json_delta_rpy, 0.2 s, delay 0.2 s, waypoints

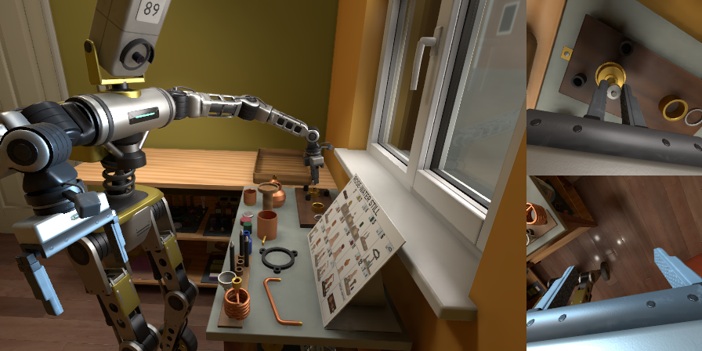R 323 -400 263, 20 0 -98, 0 -100 0, 110. L 506 567 97, 13 8 -99, 52 -86 0, 20. Base. Camera 695 -657 579, -31 88 -36, 94 34 2

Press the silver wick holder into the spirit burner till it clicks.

{"right": {"position": {"x": -0.8, "y": -0.2, "z": 0.4}, "rotation": {"roll": 0.0, "pitch": 0.4, "yaw": 0.0}}, "left": {"position": {"x": -0.3, "y": 4.3, "z": -6.3}, "rotation": {"roll": 0.4, "pitch": 0.0, "yaw": 0.1}, "grip": 0.00}}
